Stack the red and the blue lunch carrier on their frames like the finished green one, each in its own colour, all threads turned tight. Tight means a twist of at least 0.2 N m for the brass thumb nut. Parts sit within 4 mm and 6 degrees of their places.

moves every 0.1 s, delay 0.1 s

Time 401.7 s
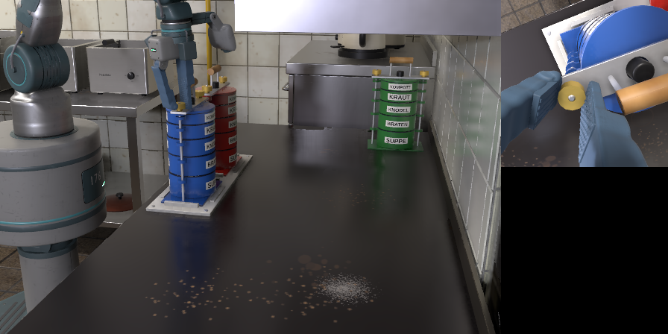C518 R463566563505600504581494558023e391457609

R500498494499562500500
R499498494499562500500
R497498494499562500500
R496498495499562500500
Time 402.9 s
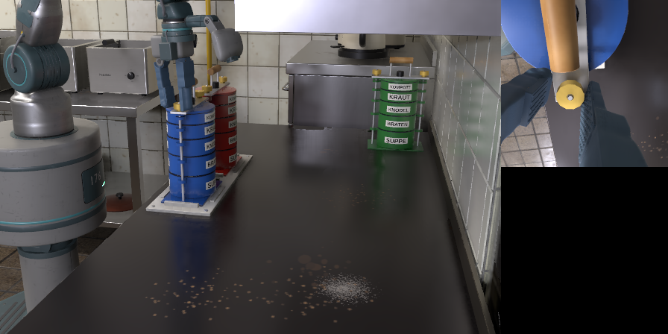C518 R464566559505600497589494454033e391457609

R499499509500437499500
R497499508500438499500
R495498506500442500485
R496498504501462500500
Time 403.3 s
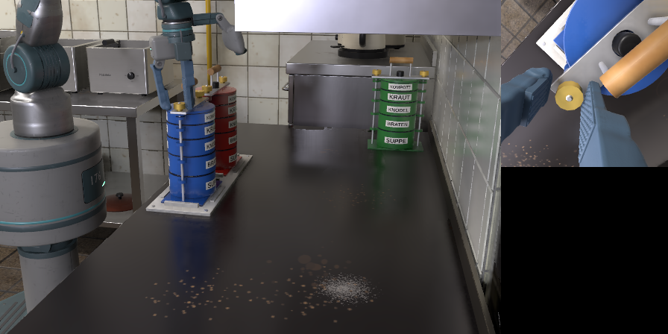C518 R464566563506600502591494540033e391457609

R497499502501485500500
hold
R499499501500504501500
R500499499500525501500
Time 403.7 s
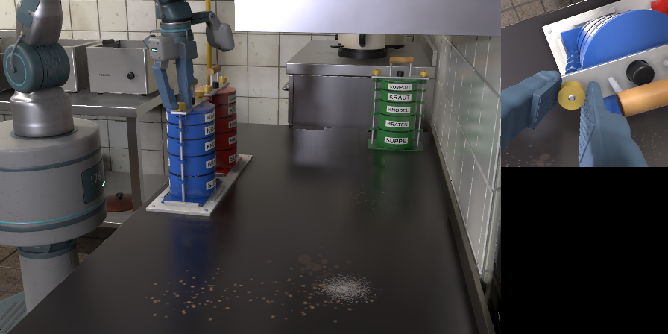C518 R463566563505600505573493568024e391457609

R502499497500548500490
R502499495500560499500
R500499494499562500500
R498499494499562500500
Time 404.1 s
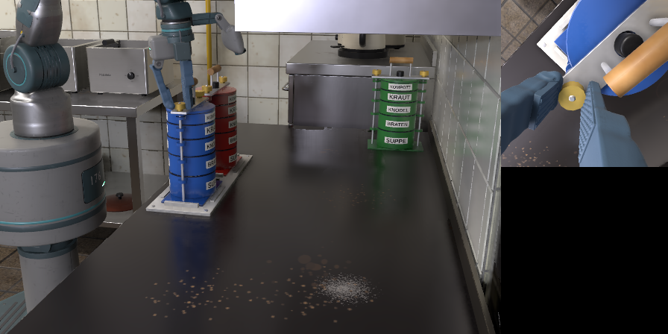C518 R464566562506600502598494519023e391457609

R497499494499562500500
R495499495500562500500
R495499495500559500510
R496499497499538500500
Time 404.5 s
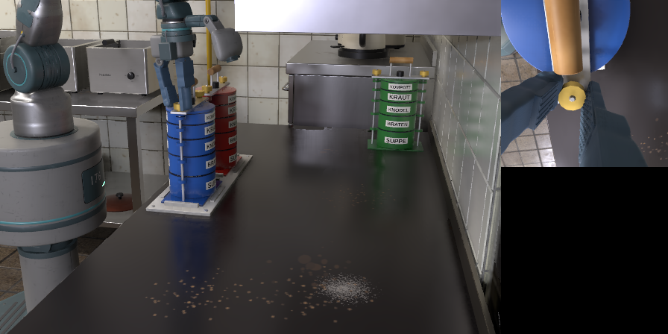C518 R463566559505600496577494437023e391456609

R498499499499511500500
R502498502499477500500
R504498505500452500500
R504498507500440500500
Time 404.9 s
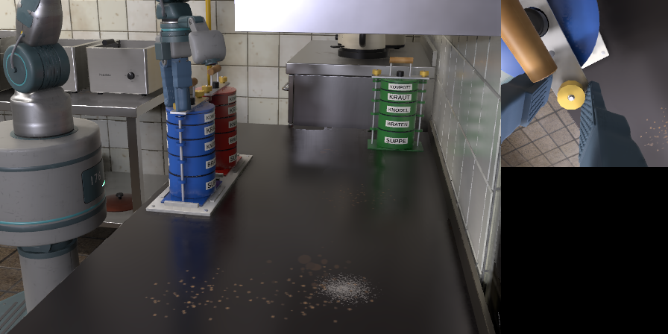C518 R463566558504600494562493422033e391457609

R503499508500438500500
R501499509500437500500
R499499509500437500500
R496498508500438500500
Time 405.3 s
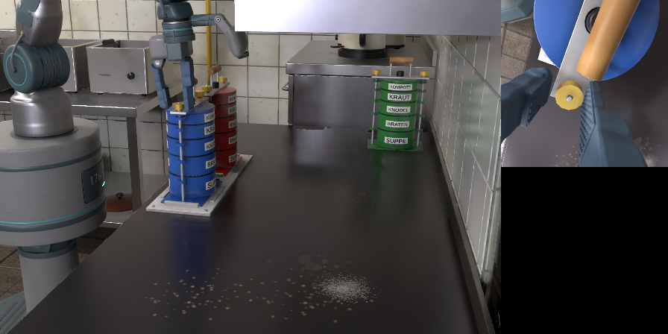C518 R464566561506600499600494497033e391457609

R495498507500442500485
R496499505501462500500
R498499502
R499499500500498500500
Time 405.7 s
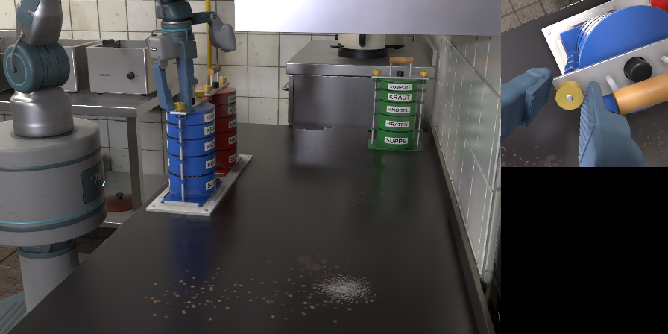C518 R463566564505600504574494567027e391457609

hold
hold
R499498501500504500492
R501498499500525500500
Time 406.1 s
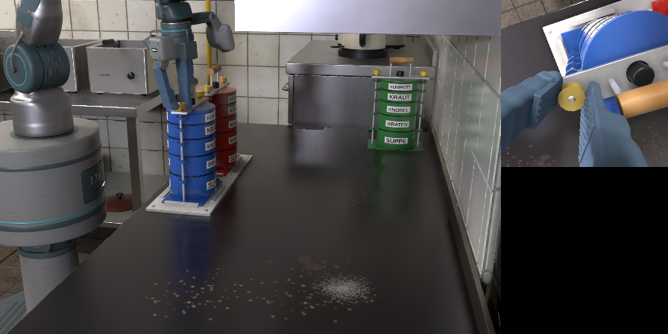C518 R463566563505600504573494568023e391457609

R502498496500548500500
R501498495500560500500
R500498494500562500500
R498498494500562500500
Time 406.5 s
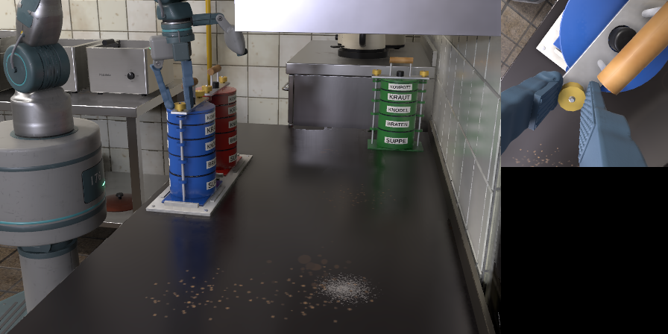C518 R464566562506600501599494508023e391457609

R497498494499562500500
R495498494499562500500
R494498495499559500510
R496498497499538500500
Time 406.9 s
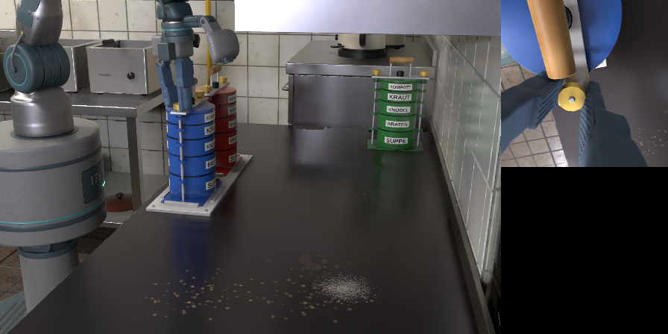C518 R463566559504600495570494429023e391456609

R499498498499511500500
R502499502500477500500
R504499505500452500500
R504499508500440500500
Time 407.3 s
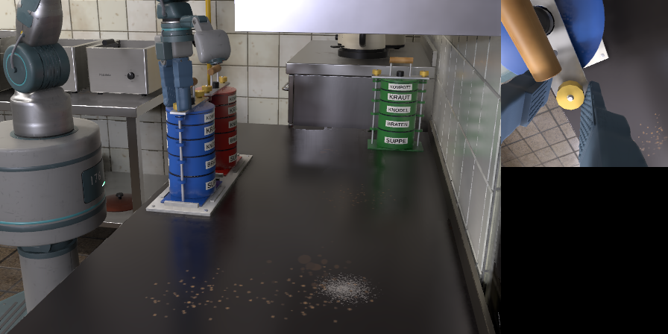C518 R463566559504600495569494428033e391457609

R503498509500438500500
R501498509500437500500
R499499508500437500500
R496499508500438500500
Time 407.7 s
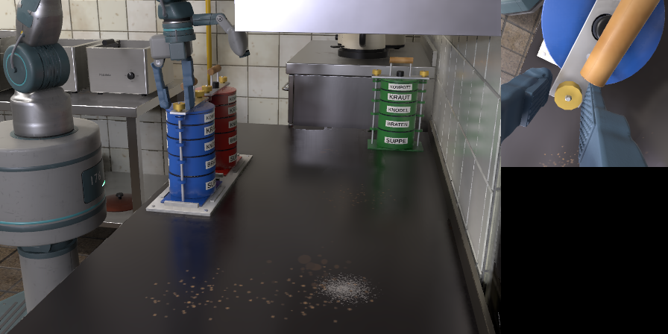C518 R464566562506600500599494508033e391457609

R495499507501442500467
R495499505501462500500
hold
R499499501500498500500
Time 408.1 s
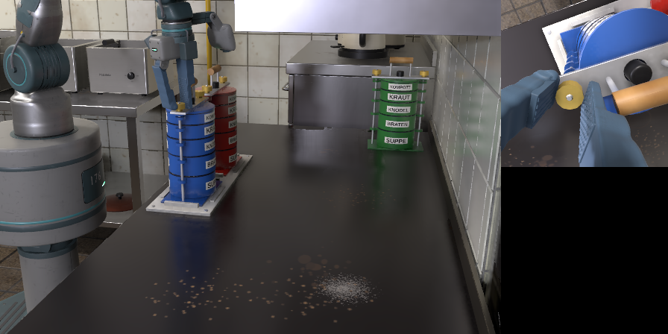C518 R463566563504600504573494568024e391457609

R500498501500504500500
R501498499500523500500
R502498497500545500500
R502498496500557500500
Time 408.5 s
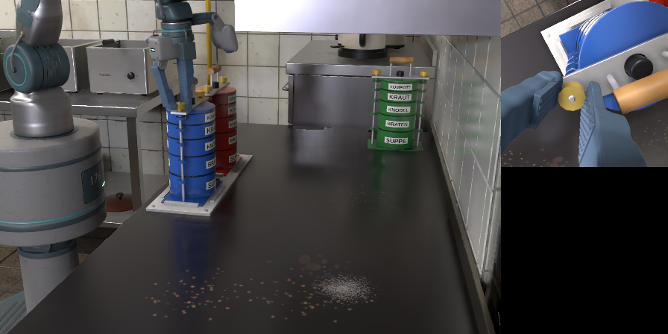C518 R463566563505600504585494552023e391457609

R501498495499558499500
R499498494499558499500
R498498494499558499500
R496498495500558500500
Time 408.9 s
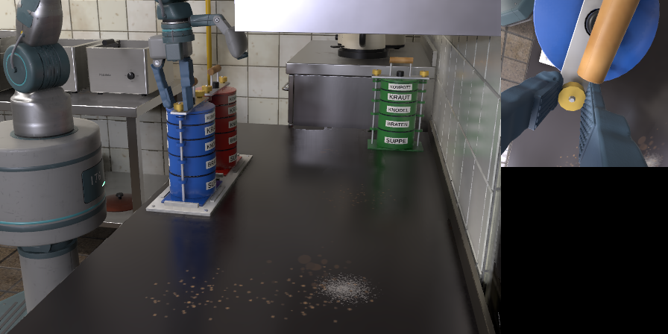C518 R464566560506600498596494472023e391457609

R495498496500554500500
R496498498500535500500
R497498500499514500500
hold
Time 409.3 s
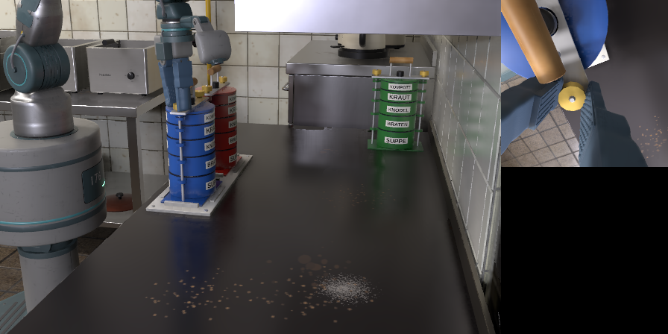C518 R463566559504600495562494422023e391456609

R499498501
R499498501500500500510
R500498500
R501498500500497500500
R502498502500477500500
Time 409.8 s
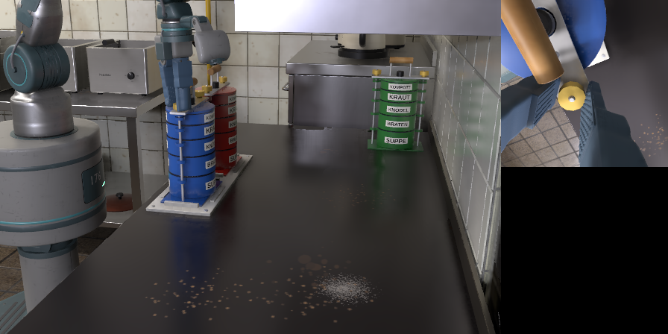C518 R463566559503600495562494422033e391457609

R503499505500456500500
R503499507500444499500
R502499508500442499500
R500499508500442500500
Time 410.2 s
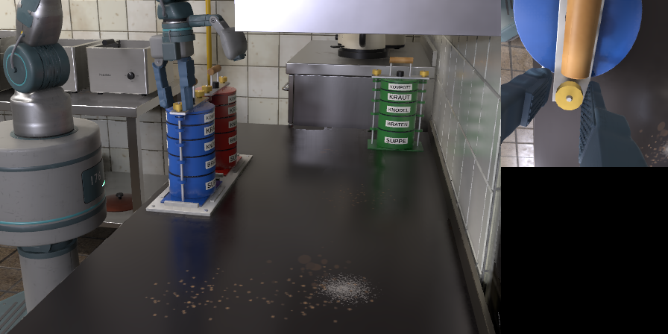C518 R464566560506600498596494472033e391457609

R499498509500442500500
R497498508500442500500
R495499506500446500467
R495499504500465500500
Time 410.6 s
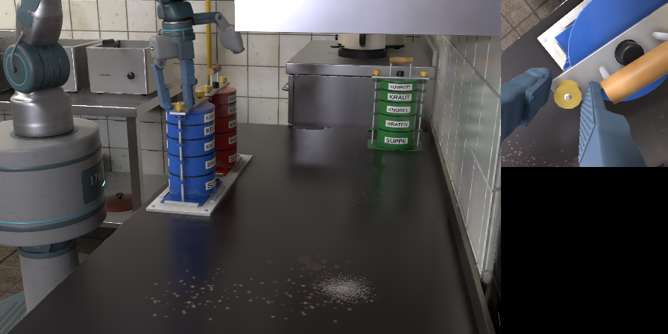C518 R464566563505600503586494551033e391457609

R497499502501486500500
hold
R500498501500504500500
R501498499500525500500
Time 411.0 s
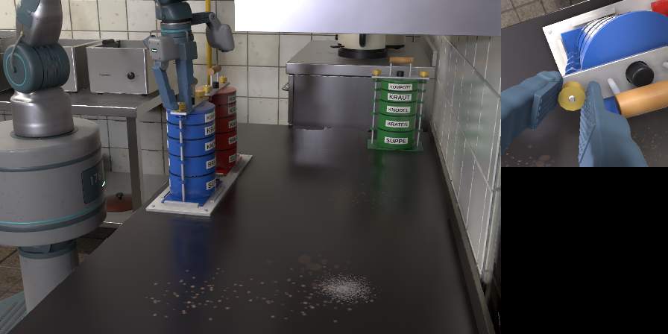C518 R463566563505600505573493568023e391457609

R502498497500548500500
R502498495500561500500
R500498494499563500500
R498498494499563500500
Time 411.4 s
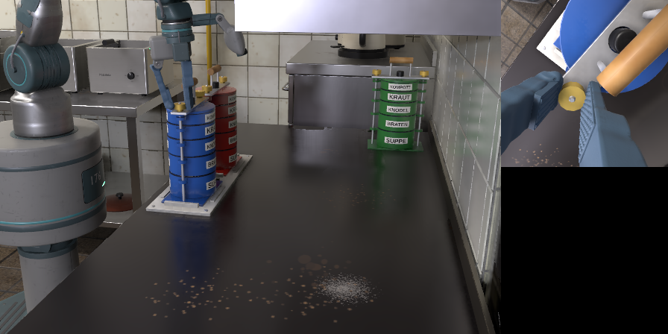C518 R464566562506600501599494509023e391457609

R497498494499563500500
R496498495500563500500
R495498496499558500500
R496498498499538500500
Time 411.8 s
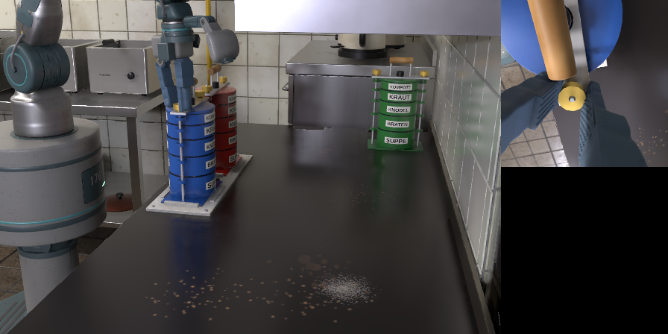C518 R463566559504600496570494428023e391457609

hold
hold
hold
R500498500500501499510
R501498500500497499500
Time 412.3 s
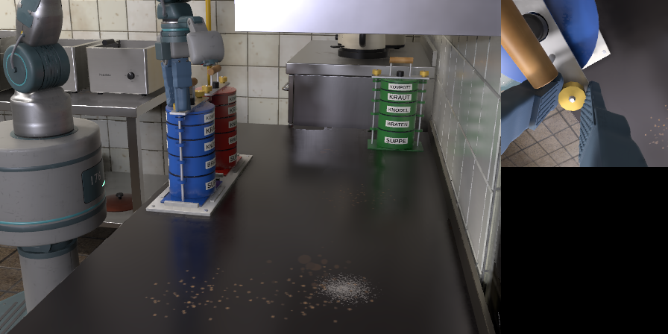C518 R462566558503600494552494415023e391457609

R503498501499476500500
R504498505499453500500
R504499508500440500500
R502499508500438500500
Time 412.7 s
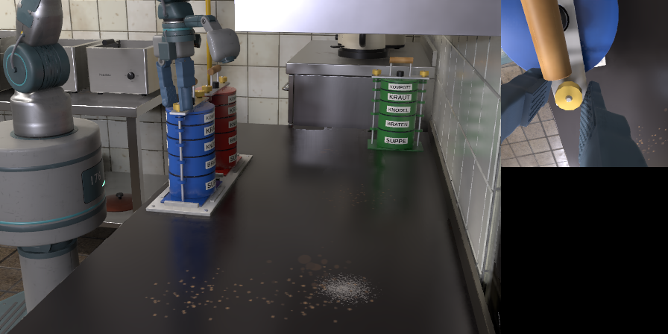C518 R464566559505600496583493445033e392457609

R501499508500437500500
R499498509500437500500
R497498509501438500500
R495499507501442500467
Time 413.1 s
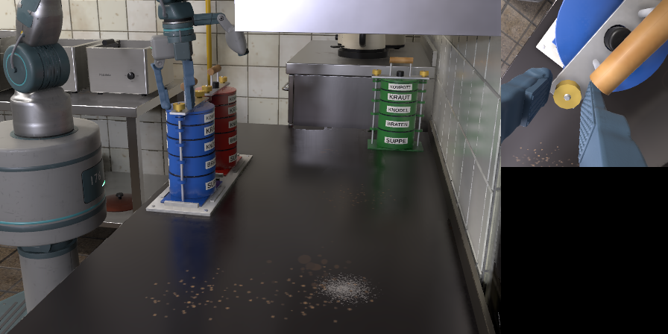C518 R464566562506600501595494530033e392457609

R495499504501462500500
hold
R498498502500498500500
R499498502500504500500
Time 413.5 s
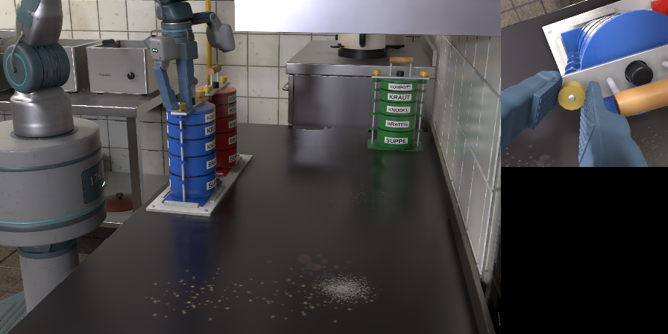C518 R463566563505600505573493568024e392457609

R500498500500523500500
R502498497500545500500
R502498495500556500500
R501498494500558500500
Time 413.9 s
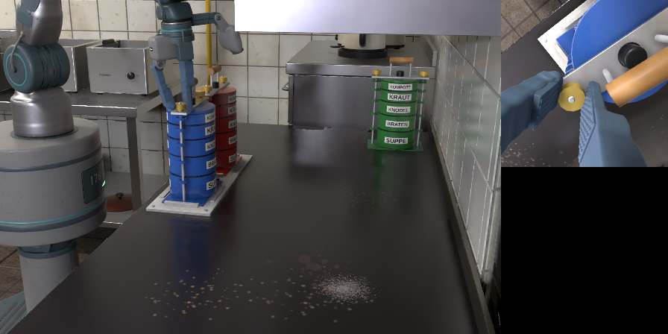C518 R464566562506600503594494533023e391457609

R499498494499559500500
R498498494499559500500
R496498495499559500500
R495498496499555500500
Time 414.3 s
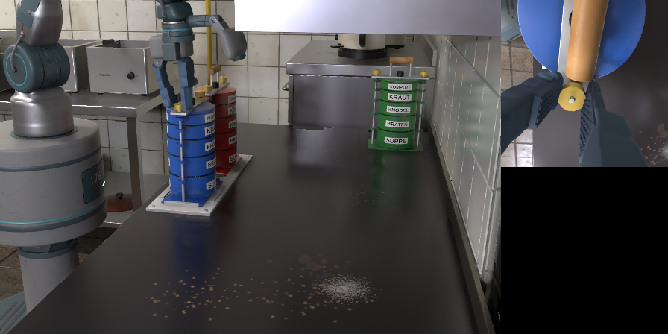C518 R464566560505600497588494454023e391457609

R496498498499536500500
hold
hold
R499498501500501499500
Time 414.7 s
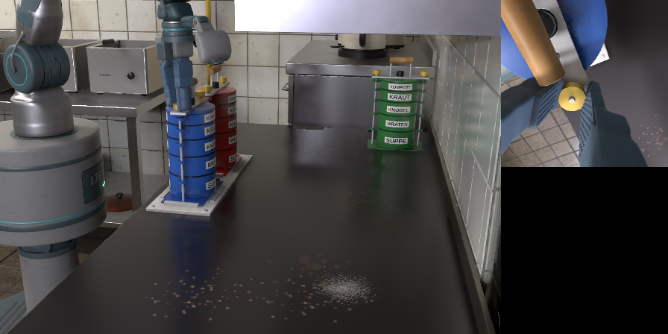C518 R463566559503600494562494422023e391457609

hold
hold
R499498500500500500510
R501498500500497500500
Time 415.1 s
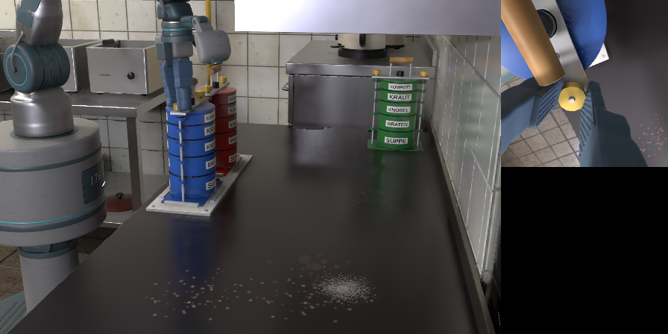C518 R463566559504600495562494422023e391457609

R502498502499478500500
R504499505499456500500
R503499507500444500500
R502498508501442500500
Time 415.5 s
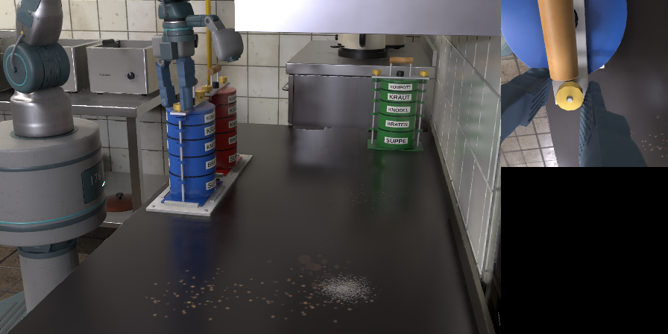C518 R464566559505600495582494444033e392457609

R500498508501442500500
R498499508500442499500
R496499508500442499500
R495499507500446500467
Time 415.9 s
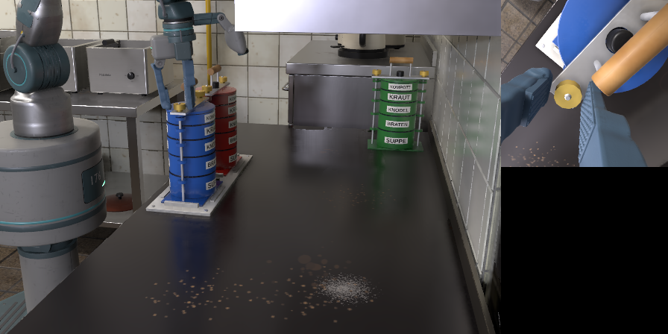C518 R464566562506600502594494533033e392457609

R496499504500465500500
R498499502500486500500
hold
hold
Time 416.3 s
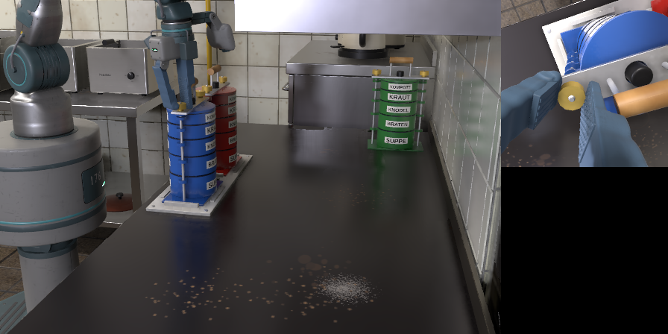C518 R463566563505600504573493568023e391457609

hold
R500498501500504500500
R501498499500524500500
R502498497500548500500
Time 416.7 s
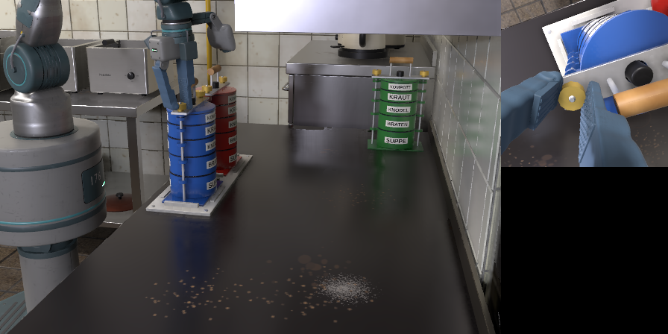C518 R463566563505600504576494565023e391457609

R502498496500561500500
R501498495500564499500
R499498494500564499500
R497498494500564499500
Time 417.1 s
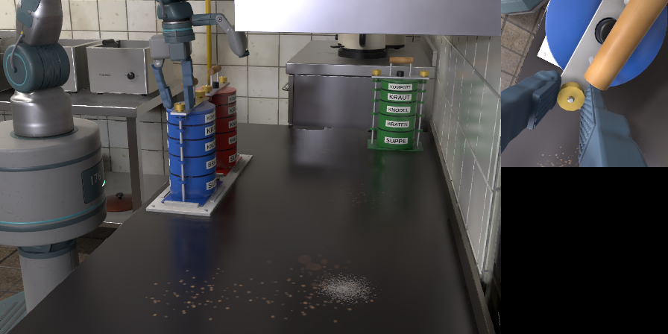C518 R464566561506600499599494488024e391457609

R496498495500564500500
R495499496500560500500
R495499498499539500500
R496499500499516500500
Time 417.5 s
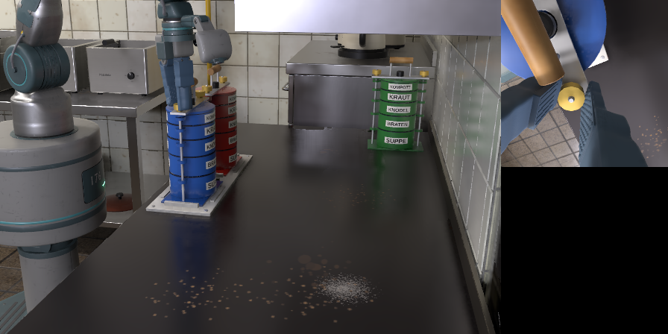C518 R463566559504600495556494418023e391457609

R498499501
hold
R499499501500501500511
R499499500
R500499500500496500500
